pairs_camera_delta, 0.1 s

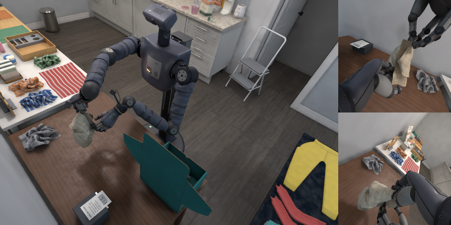R -440 1 1002, -11 69 71, -81 -48 34, 0, tips 14 41 122, 22 50 126, 3 48 123, -13 46 122, -28 49 109. L -412 54 1118, -87 26 42, 13 -70 70, 34, tips 15 -23 125, 21 -71 126, 4 -72 125, -13 -72 121, -27 -74 109. Base. Camera 1057, 11 -70 -71

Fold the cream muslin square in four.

R: position x=+0 y=+0 z=+0 grip=+1 thumb thumb_x=+7 thumb_y=+35 thumb_z=-21 index index_x=-4 index_y=-26 index_z=-14 middle middle_x=+2 middle_y=-8 middle_z=-5 ring ring_x=+0 ring_y=+0 ring_z=+0 little little_x=+0 little_y=+0 little_z=+0 | L: position x=+0 y=+0 z=+0 grip=-11 thumb thumb_x=+0 thumb_y=-6 thumb_z=+0 index index_x=+0 index_y=+6 index_z=+0 middle middle_x=+0 middle_y=+5 middle_z=+0 ring ring_x=+0 ring_y=+5 ring_z=+0 little little_x=+0 little_y=+5 little_z=+0
